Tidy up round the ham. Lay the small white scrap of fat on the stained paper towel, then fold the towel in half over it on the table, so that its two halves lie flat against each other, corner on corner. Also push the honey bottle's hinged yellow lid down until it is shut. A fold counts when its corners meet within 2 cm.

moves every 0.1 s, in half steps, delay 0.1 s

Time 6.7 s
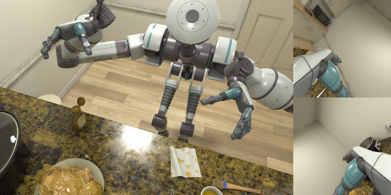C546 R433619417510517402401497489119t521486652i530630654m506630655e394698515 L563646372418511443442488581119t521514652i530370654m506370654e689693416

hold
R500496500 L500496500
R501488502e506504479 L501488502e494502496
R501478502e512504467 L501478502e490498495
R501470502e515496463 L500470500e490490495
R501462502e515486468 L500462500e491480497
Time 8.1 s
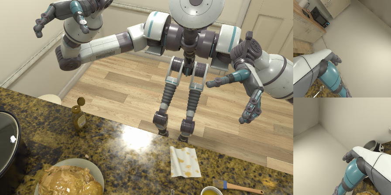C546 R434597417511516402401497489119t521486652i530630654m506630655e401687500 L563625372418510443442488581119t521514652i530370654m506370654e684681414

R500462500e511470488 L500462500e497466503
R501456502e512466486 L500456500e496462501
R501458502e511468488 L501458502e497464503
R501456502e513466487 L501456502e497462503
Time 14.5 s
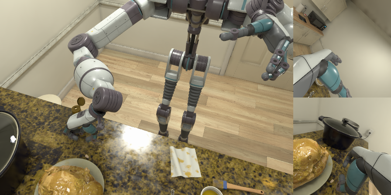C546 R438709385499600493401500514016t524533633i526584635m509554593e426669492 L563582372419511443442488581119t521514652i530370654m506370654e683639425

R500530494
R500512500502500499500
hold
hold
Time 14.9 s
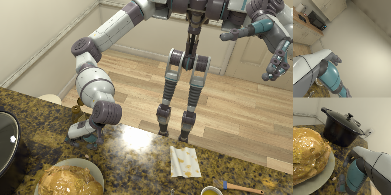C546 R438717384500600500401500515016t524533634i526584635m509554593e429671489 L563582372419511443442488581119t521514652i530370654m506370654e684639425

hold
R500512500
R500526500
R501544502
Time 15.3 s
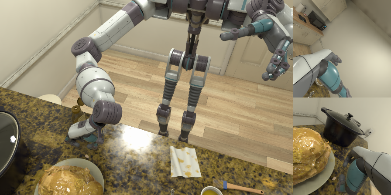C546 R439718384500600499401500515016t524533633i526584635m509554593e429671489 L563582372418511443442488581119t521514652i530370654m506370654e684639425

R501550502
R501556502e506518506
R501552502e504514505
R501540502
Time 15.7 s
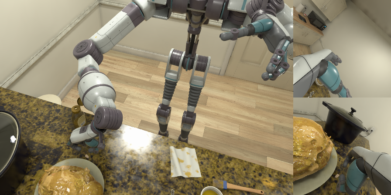C546 R439728385500600500401500515016t524533633i526584635m509554593e430675490 L563582372418511443442488581119t521514652i530370654m506370654e684639425

R501532502
R500526500
R500524500
R500522500
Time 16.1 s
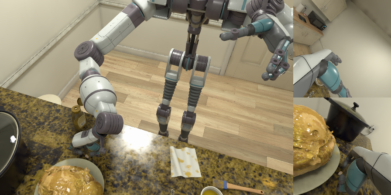C546 R439735385500600499401500515016t524533633i526584635m509554593e431678490 L563582372418511443442488581119t521514652i530370654m506370654e684639425

R500514500
R500508500
hold
R500500500
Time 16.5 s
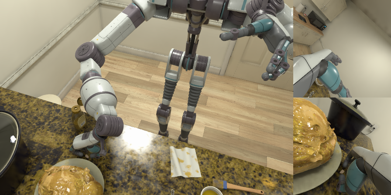C546 R439738385500600499401500515016t524533633i526584635m509554593e432679491 L563582372418511443442488581119t521514652i530370654m506370654e684639425

hold
hold
R500504500
R500508500
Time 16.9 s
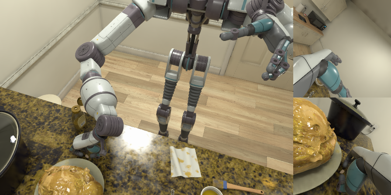C546 R439738385500600499401500515016t524533633i526584635m509554593e432679491 L563582372418511443442488581119t521514652i530370654m506370654e684639425

hold
hold
hold
R500504500
R500508500
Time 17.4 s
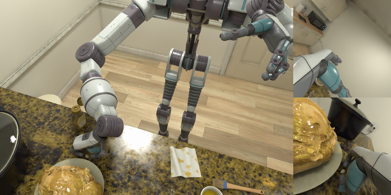C546 R439739385500600499401500515016t524533633i526584635m509554593e432680491 L563582372418511443442488581119t521514652i530370654m506370654e684639425

R500508500
hold
hold
Rt500502500i500499501
Rt500505500i500496501
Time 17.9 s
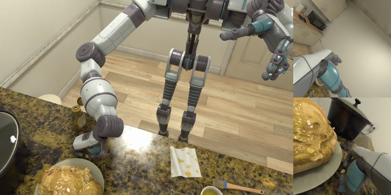C546 R439739385500600499401500515015t524533633i526583634m509554593e432680491 L563582372418511443442488581119t521514652i530370654m506370654e684639425

hold
Ri500496501
Ri500496501
Rt500501500i501496501
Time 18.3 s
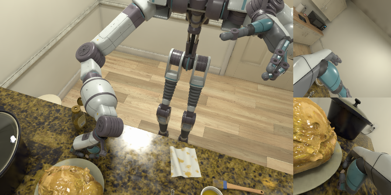C546 R439739385500600499401500515009t524537633i526580635m509554593e432680491 L563582372418511443442488581119t521514652i530370654m506370654e684639425

Rt500502500i501496501
Rt500502500i501496501
Rt500503500i500496501
Rt500503500i500496501
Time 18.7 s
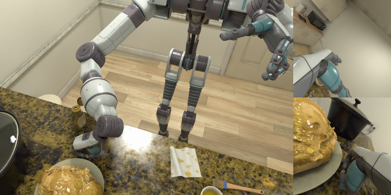C546 R439739385500600499401500515004t524539633i527574635m509554593e432680491 L563582372418511443442488581119t521514652i530370654m506370654e684639425

Rt500504500i500496501
Rt500500499i499500500
Rt500502499i500498499m500500498
Rt500502498m500499496
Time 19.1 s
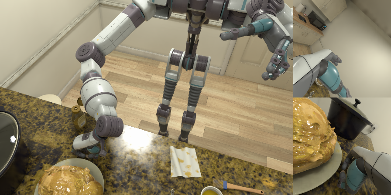C546 R439739385500600499401500515002t524540634i527572635m509554593e432680491 L563582372418511443442488581119t521514652i530370654m506370654e684639425

Rt500504499i500497499
Rm500500496
Rt500503499m500500496
Rm500500496
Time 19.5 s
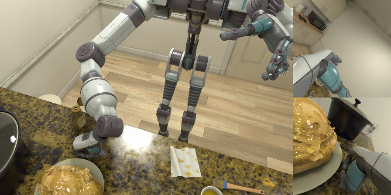C546 R439739385500600499401500515002t524541633i527573635m509553589e432680491 L563582372418511443442488581119t521514652i530370654m506370654e684639425

hold
Rm500500496
hold
hold
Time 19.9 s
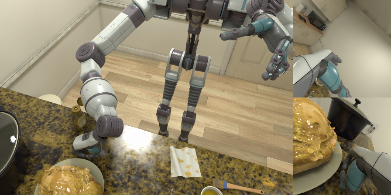C546 R439739385500600499401500515002t524541633i527573635m509554584e432680491 L563582372418511443442488581119t521514652i530370654m506370654e684639425

Rm500501498
hold
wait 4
R500500500
R500494500
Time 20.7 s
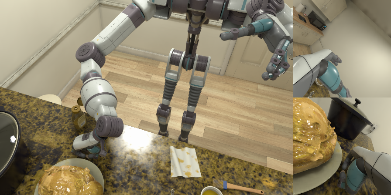C546 R439739385500600499401500515002t524541633i527573635m509555581e432680491 L563582372418511443442488581119t521514652i530370654m506370654e684639425

R500488500
R500484500
R501480502
R501476502
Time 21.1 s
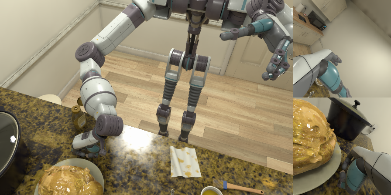C546 R439737385500600499401500515002t524541633i527572635m509555581e432679491 L563582372418511443442488581119t521514652i530370654m506370654e684639425

R500466500e492480496
R499460498
R499468498
R503492501502500499500
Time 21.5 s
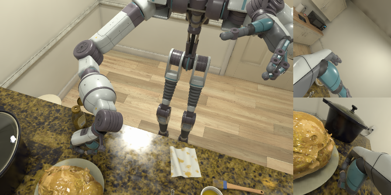C546 R439729385500600499401500515002t524541633i527572635m509555581e430676490 L563582372418511443442488581119t521514652i530370654m506370654e684639425

R501502502
Rt500503499i501496499m500501500
hold
Lm500501500
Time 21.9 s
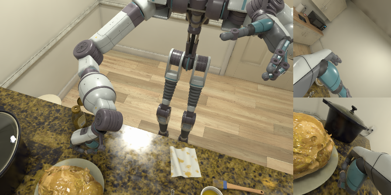C546 R439729385500600500401500515002t524541633i527572635m509555581e430675490 L563582372418511443442488581119t521514652i530370654m506370654e684639425

Li497500500m500518500
Li494500500m500550485
Li493500499m502567457
Li494500499m503555442
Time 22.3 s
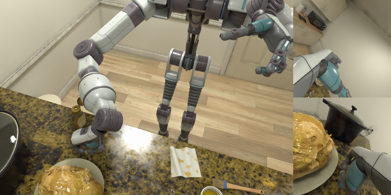C546 R439729385500600500401500515002t524541633i527572635m509556581e430675490 L563582372418511443442488581105t521514652i526371653m506405648e684639425

Lm503527454
Lm501507478
Lm500501493
hold
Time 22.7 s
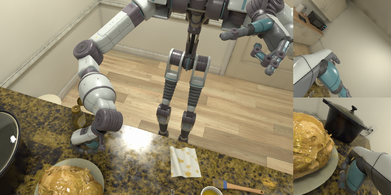C546 R439729385500600500401500515002t524541633i527572635m509556581e430676490 L563582372418511443442488581085t521514652i521371653m508445594e684639425

R502500499 L500502500t500499500i500507502
R513490502497494499500 L503524501501504496500t500496501i500511502
R527476506497486497500 L505552503501506491500t500493502i500511502
R546460512494478494500 L511588507502510487500t500490501i500507500
R563448513491472492500 L516612510505514482500t500489501i500505500
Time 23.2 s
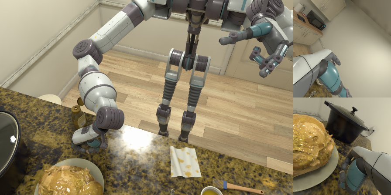C546 R442726385501600498400502509002t524541633i527572635m509556581e428675492 L563589372417514445444490582075t522509653i521382655m508445593e689642430

R580450512489462491500e475490527 L518628509505516477500t499498500i500502500
R593460508487454487500e477492526 L516630510505516477500t500492501i501511501m500500498
R600474503487448485500e480500528 L511634509505516477500t500500499i500501500m500501500
R605480500484444484500e484508528 L511634509505516477500t500498500m500500501
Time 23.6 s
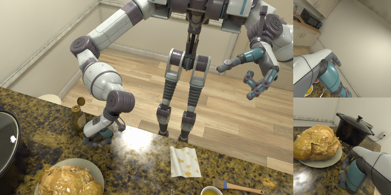C546 R457717387508599492401507485002t524541633i527572635m509556581e425674496 L566612374415526454451494587066t521502654i522387655m508445592e700645439

R609484498484442482500e488510527 L513632508503518478500t500500499m500500501
R609484498484442482500e489510525 L513630508503518478500t500497500i500504500m500500499
R608490496482442483500e494512521 L513630508505516477500t500501500i500499500m501500500
R610496496482442483500e497516518 L513632506505516477500t500501500i500499500m500500501
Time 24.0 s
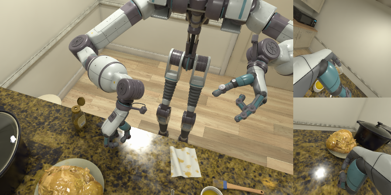C546 R479713386523597487416513448002t524541633i527572635m509556581e423675501 L568639377416540464461499592062t522499653i521387655m508446593e710646451

R613502493484444482500e505518509 L510628505506514479500t499500500m500500501
R618508489484448482500e514524498 L510622505506514479500t500498500
R624518487484450484500e525530488 L508612506505514482500
R630526487485452486500e534534481 L508604504505514482500
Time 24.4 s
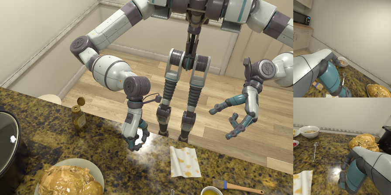C546 R503713385537592488443513419002t524541633i527572635m509556581e424678502 L570666379420554474470501596062t521499654i521387655m509446593e714648457

R630530485485454486500e539534477 L508602504505512482500
R629534483486454483500e543536471 L508602504505512482500
R629540481487454485500e548536467 L506604504503512482500
R627542482485456486500e553532464 L505602503503512484500
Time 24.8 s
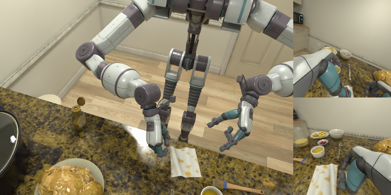C546 R529718383548587494474508404002t524541633i527572635m509556581e431685496 L572688380425564483480502598061t521498654i521387655m509446593e714650458

R614540482486460488500 L505602503503512484500
R594544486490466489500 L505602503503512482500
R560544491493478492500 L504590505503510484500
R528538495 L503568503503508489500
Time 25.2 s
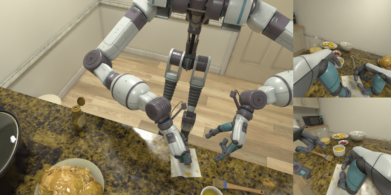C546 R553726380555583502503501400002t524541633i527572635m509556581e442690489 L573709381432573491489502599061t521498654i521387655m509446593e712656458

R505534496 L501538502502504493500
R500534500 L499516503
R498530501
R500524500
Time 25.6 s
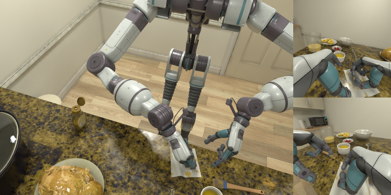C546 R556733379557582503507499400002t524541633i527572635m509556581e445693489 L574719381436576494492501600061t521498654i521387655m509446593e711658457

R500514500
hold
hold
hold
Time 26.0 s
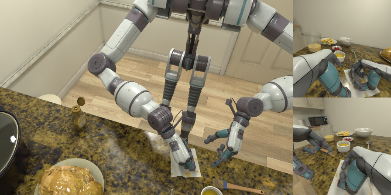C546 R556736379557582503507499400002t524541633i527572635m509556581e445695490 L574719382436577494492501600061t521498654i521387655m509446593e711658457

Rt500504499 L502500499
Rt500500503i499501503m500499502
Rt499487514i496517514m500499506
Rt498471518i495530517m500500507
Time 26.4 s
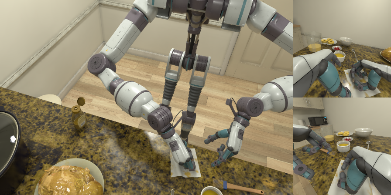C546 R556736379557582503507499400002t524541635i527572637m509555582e445695490 L574719382436577494492501600061t521498654i521387655m509446593e711658457

Rt501468516i496532514m500500508
Rt496473508i497525506m500500507
Rt494477503i498519502
Rt493482500i498518500
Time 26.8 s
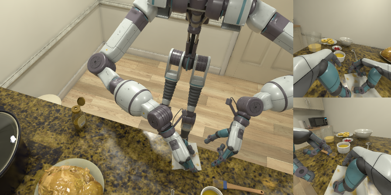C546 R556734379557582503507498400046t528513653i523604654m509554591e445694489 L574719382436577494492501600061t521498654i521387655m509446593e711658457

Rt491483498i498514499
Rt490486498
Rt493503500i500493501m500500499
Rt494517500i500480501m500500496
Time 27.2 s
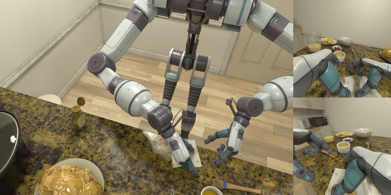C546 R556734379558582503507499400067t527499654i522619654m509555593e445694489 L574719382436577494492501600061t521498654i521387655m509446593e711658457

Rt495529499i501469500
Rt496531499i502469500m500500496
Rt496523498i501477498m500500496
Rt495511498i500490498m500500496
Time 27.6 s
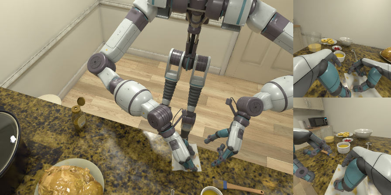C546 R556734379558582503507499400031t527523653i524593655m509555588e445694489 L574719382436577494492501600061t521498654i521387655m509446593e711658457

Rt494497500i498503499m500500496
R500512500t494487500i498513500m500500496
R499508498t494485501i498515501
R499502498i498513500m500500502
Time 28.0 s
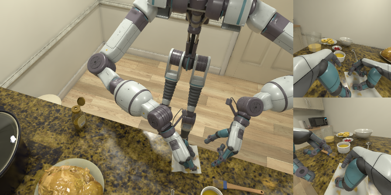C546 R556734379557582503507499400029t527524652i523593654m509555583e445694489 L574719382436577494492501600061t521498654i521387655m509446593e711658457

R500494500m500500506e495492497
R501488502m500500507e492490496
R500482500t497494500i500504501m500500507
R496476501499500498500t499493500i500507501m500500505
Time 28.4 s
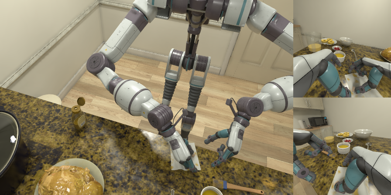C546 R556733379557582503507499400045t522513653i521603654m509555589e444693489 L574719381436576494492501600061t521498654i521387655m509446593e711658457

R489472499500500494500t500492500i500507501
R479468500501500491500
R471464501502500487500t500497500
R458462499501500485500
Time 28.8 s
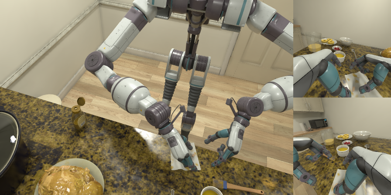C546 R554726379560580503506499400057t522505653i521610655m509554593e442691489 L574719381436576494492501600061t521498654i521387655m509446593e711658457

R449468498500500487500
R432478497501500491500
R414488494e457470531
R399498493e454468534 L485504499501500496500
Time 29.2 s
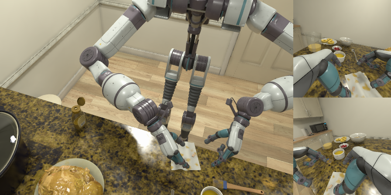C546 R542720379566575503506499400057t521505653i521610655m509554593e435688494 L574719382436576494492501600061t521498654i521387655m509446593e711658457

R398500491e458474533 L463508497501500489500
R410506494e469484529 L448514496501500483500e453532452
R429502494e478488522 L446512495501500483500
R456496495e488490514 L447508492501500483500
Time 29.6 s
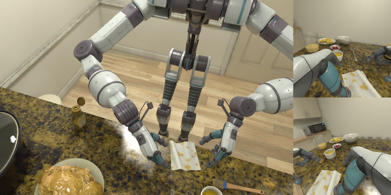C546 R522720377567575503506499400057t521505653i521611655m509554593e426682501 L566720381443582494492502600061t521498654i521387655m509446593e703663450

R483502499e496498506 L451516497503500482500
Re498500501 L463508497500500487500
L483504499500500494500
L496500499
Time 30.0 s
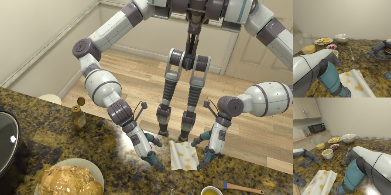C546 R519720377567575504506499400057t521505653i521611655m509554593e426682502 L559723380450587495493501600061t521498654i521387655m509446593e695668443

hold
hold
hold
hold
R502502499 L502502499
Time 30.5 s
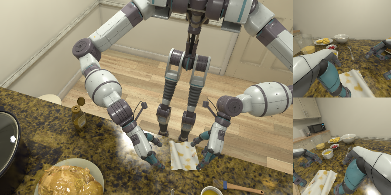C546 R519720377566575504506499400057t521505653i521611655m509554593e425682502 L559722380450587495493501600061t521498654i521387655m509446593e695668443

hold
L502502499
hold
R500502500
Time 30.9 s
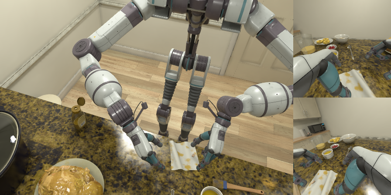C546 R520720377566575504506499400057t521505653i521611655m509554593e426682502 L559723380450587495493501600061t521498654i521387655m509446593e695668443

hold
R505510503499502498500 L499502503
R516532510499512496500 L493504511501500496500
R526554517500520494500 L485510519501500491500
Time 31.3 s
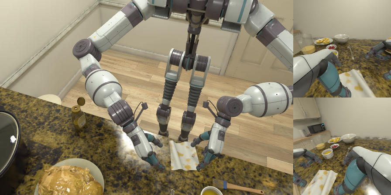C546 R520721377567574503505499400057t521505653i521611655m509554593e426682502 L559723380450587495493501600061t521498654i521387655m509446593e695668443

R526554515500518494500 L474512530500502487500
R515542508499512496500 L471516533501502485500
R509530501 L475520527501502485500
R506528500 L481524519502500487500
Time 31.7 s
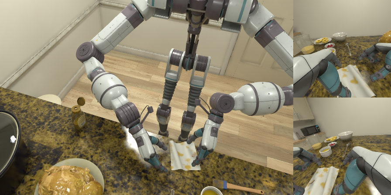C546 R524731379569572495494499400057t521505653i521611655m509554593e428689507 L554726386458591496494501600061t521498654i521387655m509446593e690671440

R506524500 L490524508501500491500
R504520501 L492524502500500494500
R501514502 L497524499
L498524501501500496500
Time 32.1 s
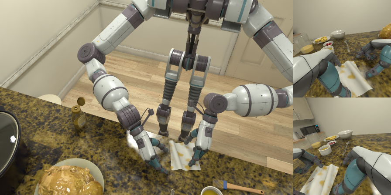C546 R525734379569572495494499400057t524504653i521611655m509554593e429691507 L553731388464593497494501600061t521498654i521387655m509446593e685674438

Rt496500500 L497520499501500496500
Rt495500500 L497514499
Rt494500500
hold
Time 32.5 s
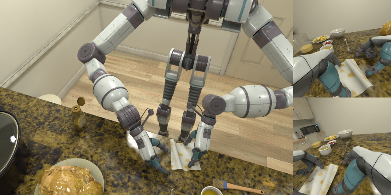C546 R525734380570572496494500400057t525506654i522611655m509554593e429691507 L552733388466594498494500600061t522498653i521386655m509446593e683675437

Rt493500499
Rt492499499
hold
R501508497t495502500i500498500
R501504496t497506500i500496500 L497508499t499501499
R502500493 L498508494
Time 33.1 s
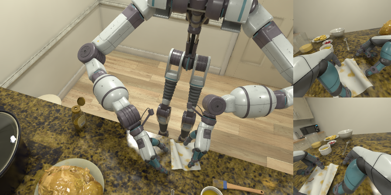C546 R525734380570572496494500400057t524505653i522611655m509554593e429691507 L552733388466594499494499600061t522498653i521386655m509446593e683675437

R503500489498498501500i499495500 L498506488
R503498484498496501500i500495500 L500506481t499500500
R501500483498496501500t498507500i500493500m500500499e503486482 L502506474
R502502487498496501500t499517499i501485499m500500496e502488487 L501506472
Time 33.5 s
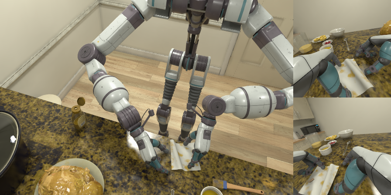C546 R526734378569572497496500400050t523509653i521606655m509554593e430691505 L552733386466594498494500600064t522501653i521386655m509446593e683675437

Rt500523498i502480498 L502506474t498496501
Rt498497500i500504500m500500502 L503506478t498495501
Rt498488500i499512500 L503506484
Rt498481500 L501508489t498492501
